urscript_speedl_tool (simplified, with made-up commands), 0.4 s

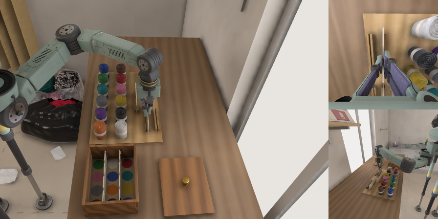R -1 812 774, 0 100 0, -99 0 -11, 2. Base. Camera 887, 6 72 69, 100 -8 0

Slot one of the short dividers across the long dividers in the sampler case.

speedl(in_tool([0.025, 0.010, -0.172, 0.00, 0.00, 0.00]), a=5)
rq_move(255)
set_base([0.000, 0.000, 0.000])
